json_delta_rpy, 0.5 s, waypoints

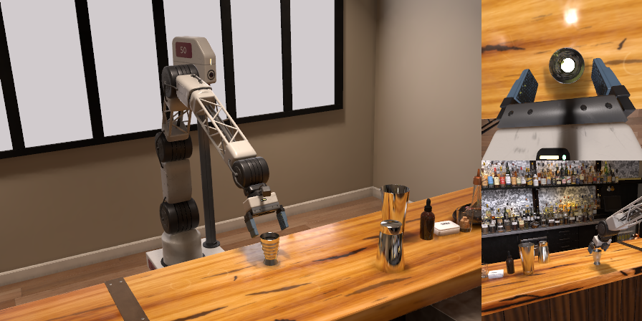R 876 10 104, 58 1 -82, 0 -100 0, 94. Camera 2120 -665 719, -87 41 -27, 44 90 -5

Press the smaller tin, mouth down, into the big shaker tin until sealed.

{"arm": {"position": {"x": 52.4, "y": 91.8, "z": 78.6}, "rotation": {"roll": -0.2, "pitch": -0.6, "yaw": 6.3}}}
